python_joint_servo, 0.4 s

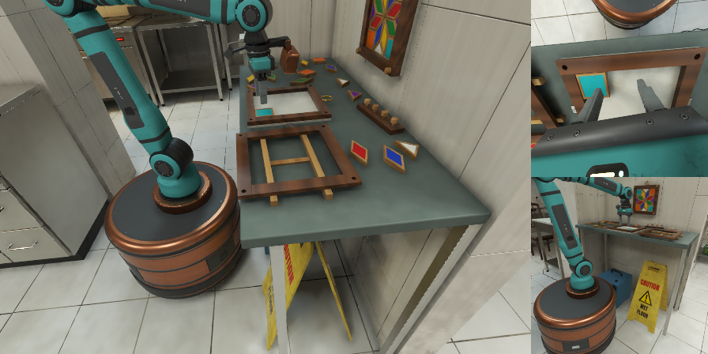R joints 17 -19 122 0 77 -24, 442 -120 914, 0 -1 -100, -13 99 -1, 60. Camera 396 -921 1232, 4 78 -63, 99 -10 -6
arm.servo_j([0.300, -0.324, 2.123, -0.007, 1.342, -0.426])
arm.gripper.move(0.060)

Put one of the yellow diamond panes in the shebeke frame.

arm.servo_j([-0.011, -0.372, 2.157, -0.003, 1.354, -0.459])
arm.gripper.move(0.057)
